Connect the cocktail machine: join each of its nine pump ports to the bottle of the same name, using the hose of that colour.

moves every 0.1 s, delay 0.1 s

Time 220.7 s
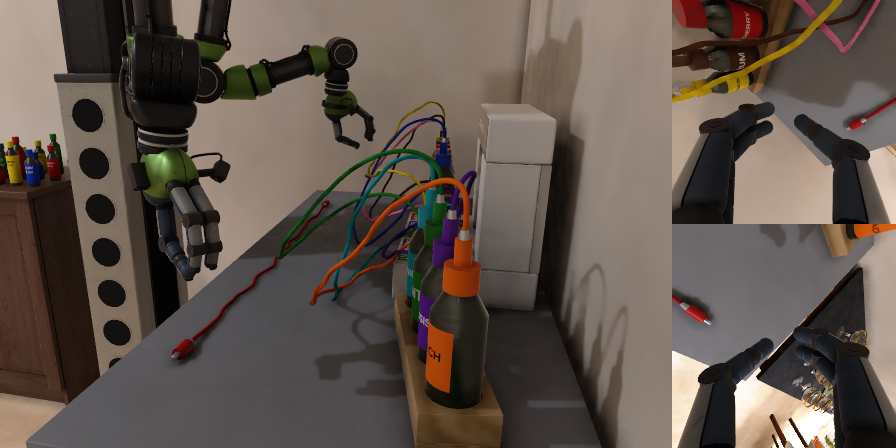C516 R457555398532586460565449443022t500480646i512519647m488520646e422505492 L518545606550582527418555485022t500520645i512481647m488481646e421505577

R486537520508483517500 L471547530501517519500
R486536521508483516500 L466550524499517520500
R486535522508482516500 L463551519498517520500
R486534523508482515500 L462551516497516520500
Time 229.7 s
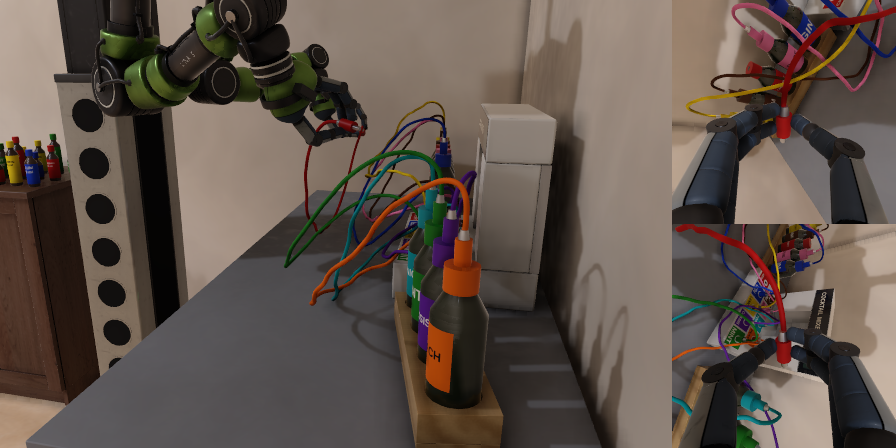C516 R503517464566545560537411526011t500484645i512511646m488513646e410504487 L517537608578555472438575475012t500515645i512487646m488486646e429505564

R516514575530493508500 L521478488486492493500
R514514575530495508500 L522479487485492493500
R513513575531499508500 L523479487485492493500
R513511574531502508500 L524479486484492493500
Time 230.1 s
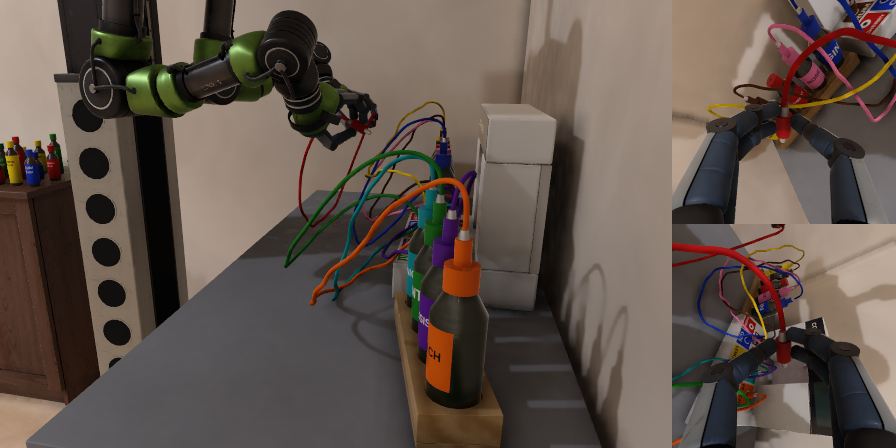C516 R510521490557525578542409499011t500484645i512511646m488513646e408505481 L525529604585544472448574458012t500515645i512487646m488486646e429505565

R513510570531506508500 L525479487484491493500
R514509566531508508500 L525480487484491492500
R517509558530511508500 L526481487484491492500
R519509550529513508500 L526482488484491493500i500507497m500507498
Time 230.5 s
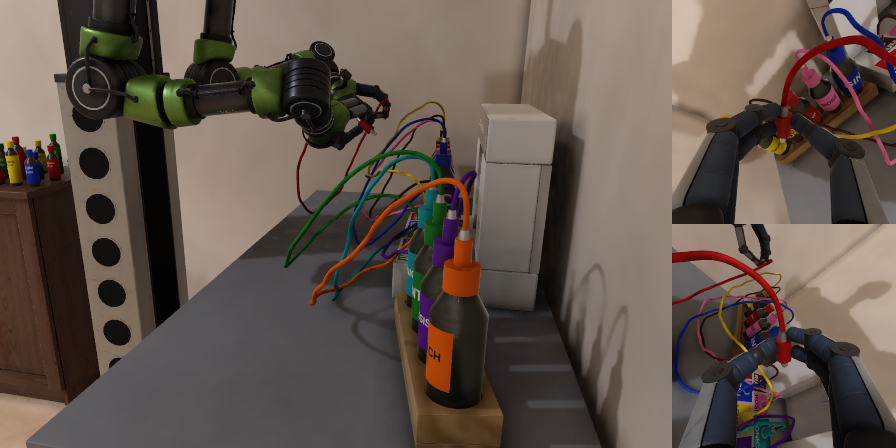C516 R514523512558503581547417469011t500484645i512511646m488513646e405504476 L533523600591533474458569442012t500515645i512487646m488486646e428505566

R523510539527516509500 L526484489483491493500t500494498m500506498
R525511530526518509500 L526486490483491494500
R528513522524519510500 L527488491483491494500t500493498m500507498
R529516516523520511500 L528491491482492495500i500506498m500506498
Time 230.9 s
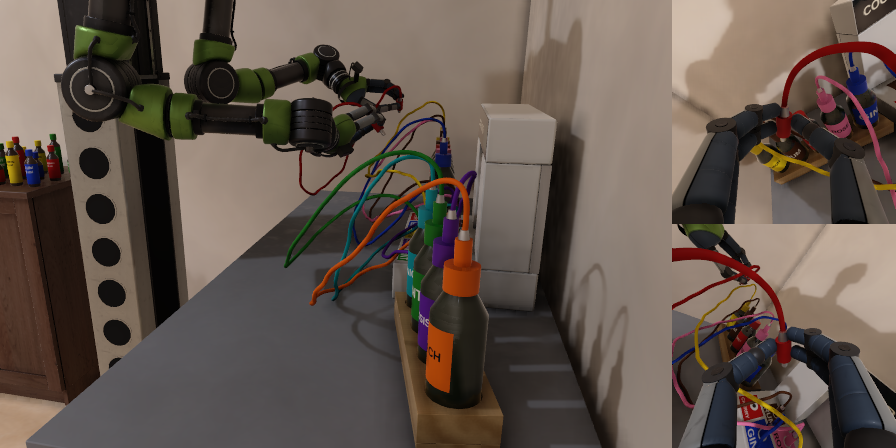C516 R521524526570485570546434440011t500484645i512511646m488513646e406505470 L542517597595522478469561427011t500515645i512488646m488486646e428505568

R531521510522520513500 L530495492482493496500
R532526506521521514500 L531500494481493497500
R533534504519521516500 L532505495481493497500
R533540503517521518500 L532511496480493498500
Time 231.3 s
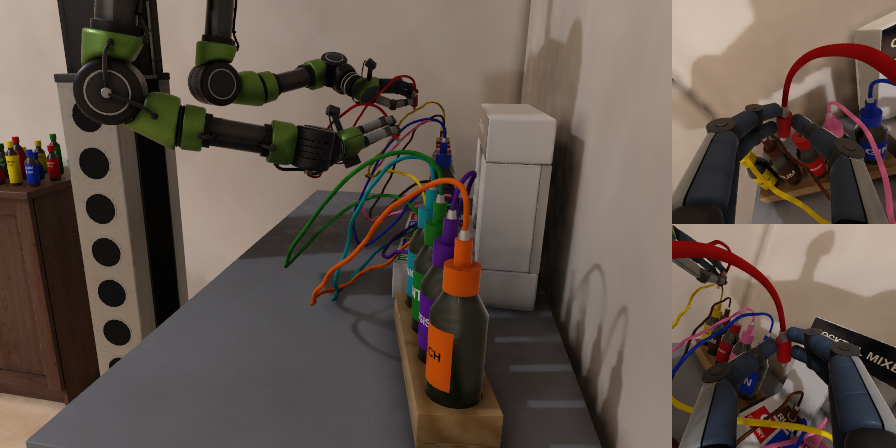C516 R531529529584479549538457418011t500484645i512511646m488513646e411506467 L551515594598514483478547414011t500516645i512488646m488486646e429506571

R532547502515519519500 L531518497480494499500
R530551502513518520500 L529523498481494501500
R528553502512516519500 L526528498482494502500
R525553502510514518500 L522529498484495502500
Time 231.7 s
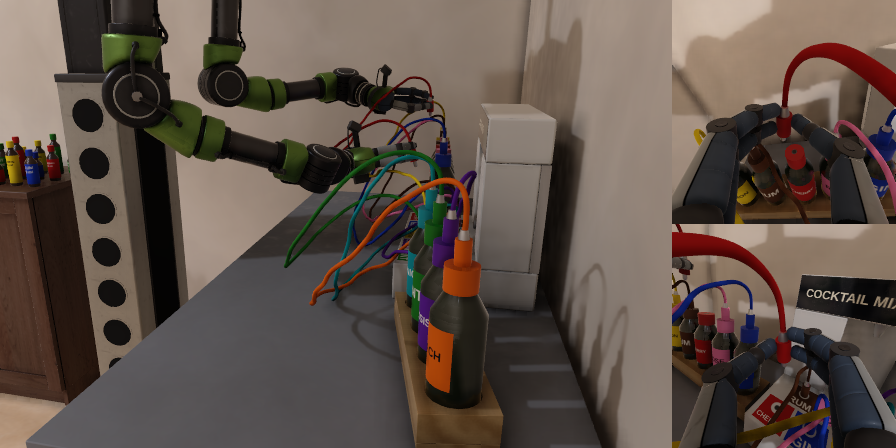C516 R542542530595489528525478406011t500484645i512511646m488513646e421507468 L561520594599509487485528405011t500515645i512488646m488486646e433507575

R521548501508511516500 L518528498486495502500
R517541500506508513500 L514525498489496502500
R512531500504506510500 L510520498492497502500t500491497i500505498
R509523500503504508500 L507515499494498501500
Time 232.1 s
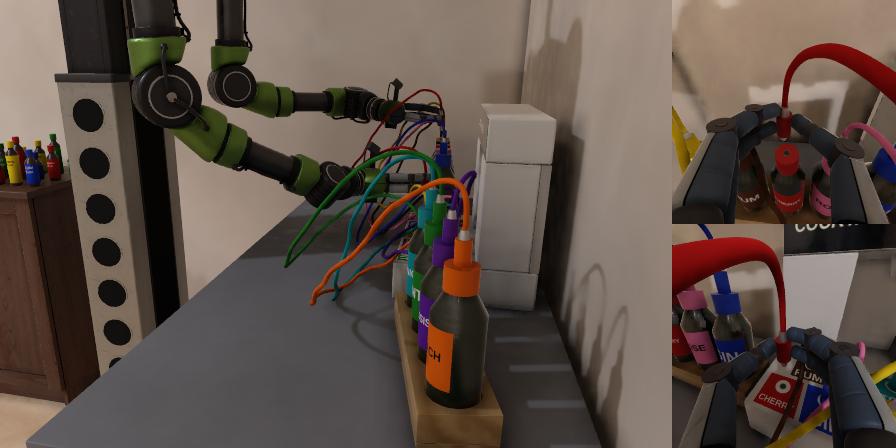C516 R549556530599503515516490402010t500484645i512511646m488513646e431507473 L567527593599510491489514402011t500515645i512488646m488486646e437507578

R505514500 L504509499496499501500
hold
hold
hold
